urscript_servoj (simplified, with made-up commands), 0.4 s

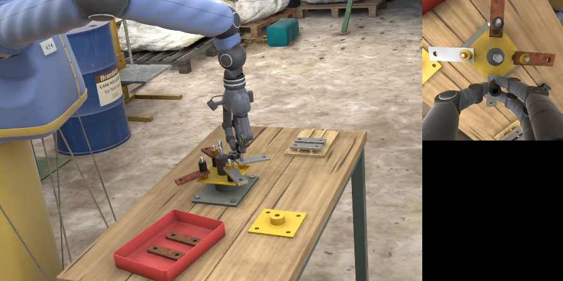R joints 109 36 -121 108 -66 11 40, 732 -194 133, -3 4 -100, -49 87 5, 7, tips 0 -15 175, 15 15 177, -15 14 177. Torso joints 730. Base. Camera 975 -1810 816, -18 91 -37, 98 15 -12
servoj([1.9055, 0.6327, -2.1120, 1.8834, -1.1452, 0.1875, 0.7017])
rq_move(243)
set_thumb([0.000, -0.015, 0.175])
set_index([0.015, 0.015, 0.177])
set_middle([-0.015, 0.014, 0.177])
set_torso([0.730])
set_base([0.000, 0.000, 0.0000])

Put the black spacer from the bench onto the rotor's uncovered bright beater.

servoj([1.8690, 0.6313, -2.1171, 1.8750, -1.1270, 0.1555, 0.6954])
rq_move(255)
set_thumb([0.000, 0.001, 0.168])
set_index([0.015, 0.001, 0.171])
set_middle([-0.015, 0.001, 0.172])
set_base([0.000, 0.000, -0.0001])
